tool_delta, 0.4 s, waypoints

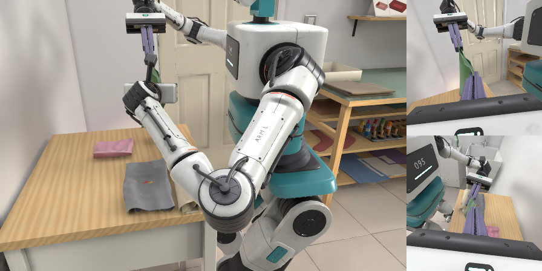R -167 159 946, 17 64 -75, -98 0 -22, 2. L -128 238 873, 2 17 99, 100 0 -2, 3. Base. Camera 1270, 0 41 91, 100 0 0

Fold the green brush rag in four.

R500500500500500500498 L500500500500500500502
